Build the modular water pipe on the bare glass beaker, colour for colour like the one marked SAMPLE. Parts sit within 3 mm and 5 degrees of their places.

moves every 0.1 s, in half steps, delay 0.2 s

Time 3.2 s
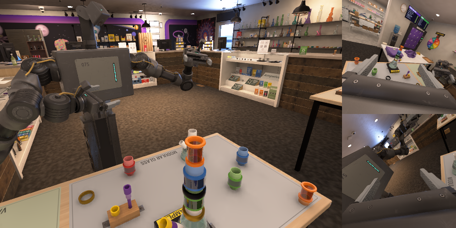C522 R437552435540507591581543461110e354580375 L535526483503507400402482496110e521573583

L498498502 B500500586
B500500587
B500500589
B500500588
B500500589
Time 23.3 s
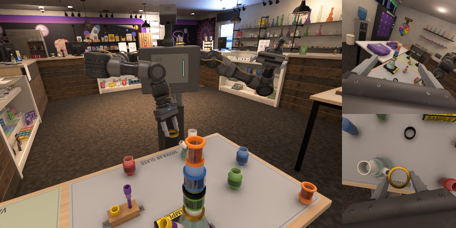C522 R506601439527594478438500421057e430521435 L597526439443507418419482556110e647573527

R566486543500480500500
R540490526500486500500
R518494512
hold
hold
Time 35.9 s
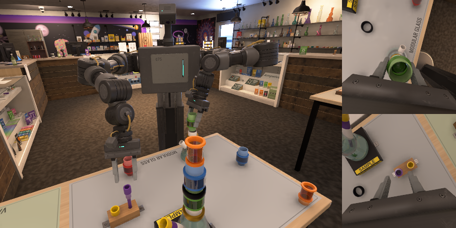C522 R460607365506593465401500484048e417528435 L522598444472595484451500587053e600521450

L498516502
hold
L500502502
hold
hold
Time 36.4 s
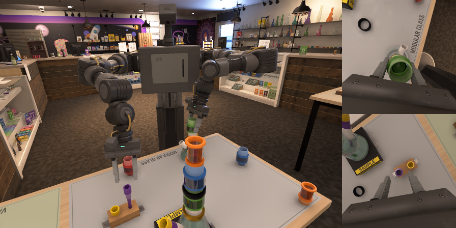C522 R460607365506593465401500484048e417528435 L521603444472595484451500587053e600524449

L500502502500500498523
hold
hold
hold
hold
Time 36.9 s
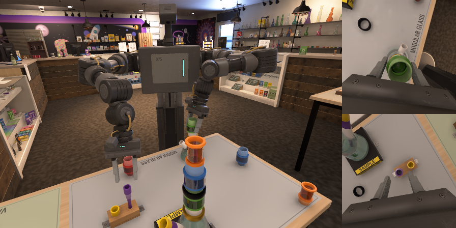C522 R460607365506593465401500484048e417529435 L521603444472595484451500587076e599524449

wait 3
L510490504
L520476510
L538452516500496502500
L552432520500494502504
L558416509500488500500e554428542
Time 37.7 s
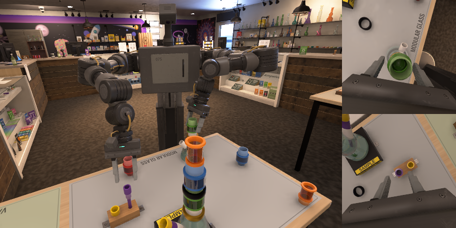C522 R460607365506593465401500484048e417528435 L524600445472595484451500587076e603521451

L548412486500484500500e544424542
L522420450500480500500
L495444422502476500500
L475482400502472498500
L467522394500470498500
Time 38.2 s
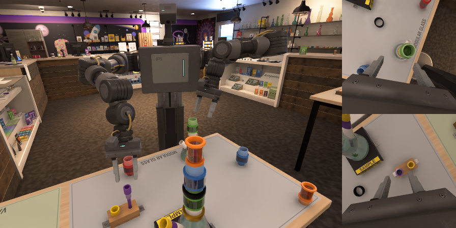C522 R460607366506593465401500484048e418528435 L534581441474594480440500580080e611506459

L467558400498470500500
L471578412498470500500
L475590420498470500500
L477596426498472500500e442564467
L477602430498472500500e446564474
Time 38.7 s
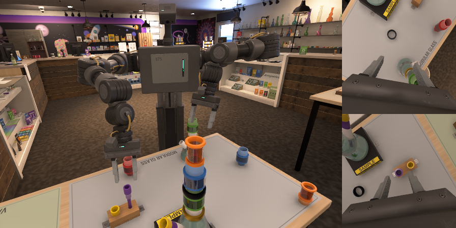C522 R460607365506593465401500484048e417528435 L527590417480595475422500562080e597516449

L479606434498472500500
L479608436498474500500
L481606440498474500500
L482602446498476500500
L484594452498478500500
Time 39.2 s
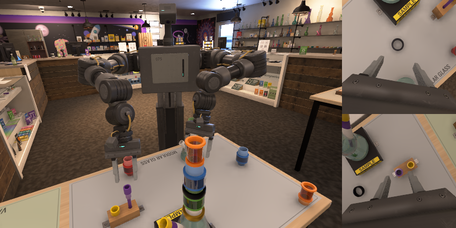C522 R460607365506593465401500484048e417528435 L521615400486595471410500543080e582533443

L488570466498484500500
L492546478498490500500
L496522490
L500508498498498500500
hold
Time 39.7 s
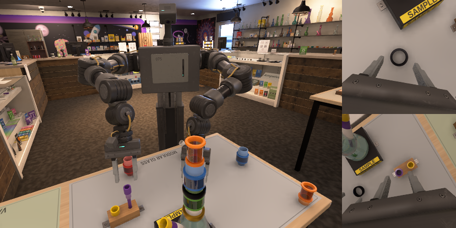C522 R459607365506593465401500484048e417528435 L518633390491595469404500529080e572544443

hold
hold
L498516496500500500493
L496530492
L494538490
